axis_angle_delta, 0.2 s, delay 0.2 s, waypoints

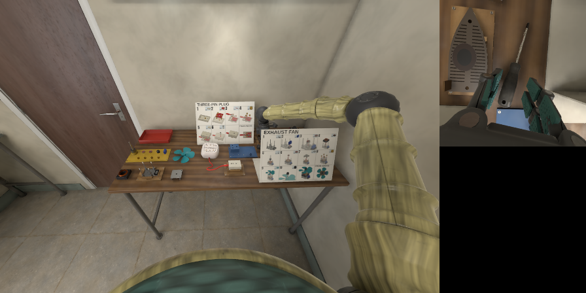R 882 -391 58, -7 -25 -97, -96 27 0, 50. Camera 135 -9 709, 75 -7 -66, -9 -100 0

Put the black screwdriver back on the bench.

position: 0.4 5.0 6.0; rotation: -0.97 0.24 0.01 9.1; gripper: 6.0
